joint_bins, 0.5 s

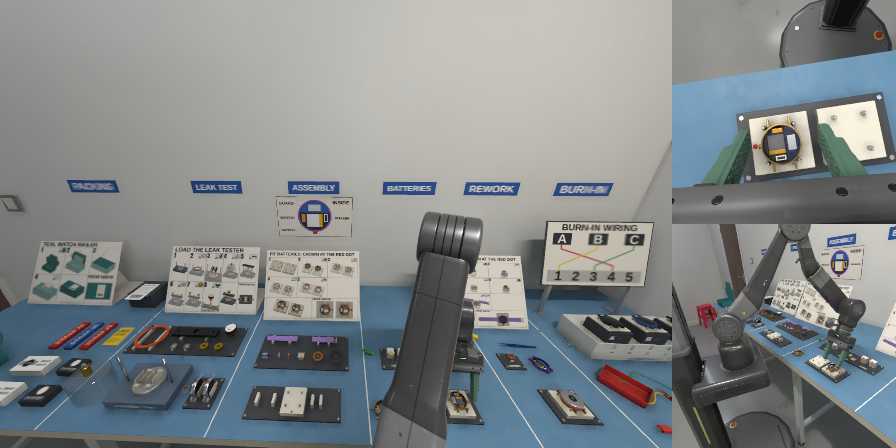R joints 12 48 92 -11 65 -16, 431 -183 65, -43 -8 -90, -20 98 0, 66. Torso joints 460. Base. Camera -79 27 742, 89 28 -35, 30 -96 0

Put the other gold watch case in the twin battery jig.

114 112 140 170 142 188 154 128 128 128 128
